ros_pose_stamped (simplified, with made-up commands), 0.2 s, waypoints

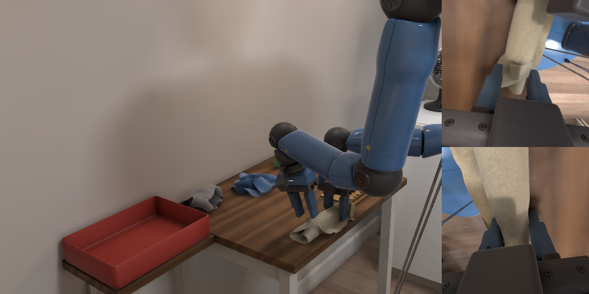R 388 -43 16, 0 0 -100, 100 3 0, 36. L 400 82 67, -21 -16 -96, -97 -6 23, 36. Base. Camera -336 1121 702, 67 -66 -33, -71 -70 -5
right_pose: {position: {x: 0.3876, y: -0.0426, z: 0.0158}, orientation: {x: -0.695, y: -0.719, z: -0.001, w: 0.001}}
right_gripper: {position: 0.0365}
left_pose: {position: {x: 0.4002, y: 0.0822, z: 0.0673}, orientation: {x: 0.728, y: -0.672, z: -0.026, w: 0.131}}
left_gripper: {position: 0.0357}
base: {forward: 0.0000, left: 0.0000, turn_left: 0.000}

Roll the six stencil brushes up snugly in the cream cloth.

right_pose: {position: {x: 0.3871, y: -0.0426, z: 0.0157}, orientation: {x: -0.694, y: -0.720, z: -0.002, w: 0.000}}
right_gripper: {position: 0.0347}
left_pose: {position: {x: 0.3979, y: 0.0846, z: 0.0631}, orientation: {x: 0.739, y: -0.668, z: -0.004, w: 0.085}}
base: {forward: 0.0001, left: 0.0000, turn_left: 0.000}
